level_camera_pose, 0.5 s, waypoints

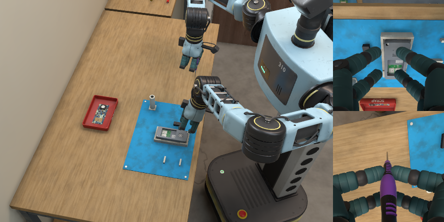R 92 983 979, -3 100 -3, -36 -4 -93, 3, tips 18 -10 107, 19 9 107, -19 5 109, -19 -5 109. L 72 1060 770, -24 97 5, -19 0 -98, 19, tips 19 18 131, 19 -17 131, -19 -17 131, -19 17 131. Base. Camera 1135, 0 79 62, 100 0 0
R523746495497600497464496407003t500500500i500500500m500500500r500500500 L518765442476597505481500402019t500500500i500500500m500500500r500500500 B500500500

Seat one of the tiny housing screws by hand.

R523746495497600497464496407000t500509493i506484485m500483483r500517483 L515772443490599502481500402000t500492498i500512496m500511496r500489496
